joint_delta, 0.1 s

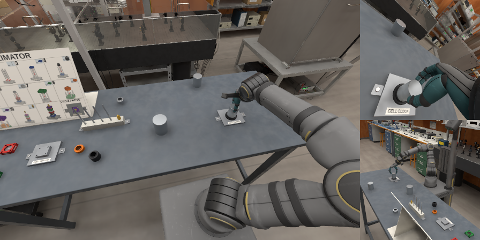R joints -54 -38 -69 122 -62 47 43, 403 -204 76, 0 -1 -100, 87 -50 0, 39, tips 12 10 104, 20 62 105, 5 62 106. Torso joints 454. Base. Camera 13 140 541, 61 -15 -78, -23 -97 0

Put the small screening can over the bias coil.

R448513495434537537467517t500490500i500512500m500513500 B500500500
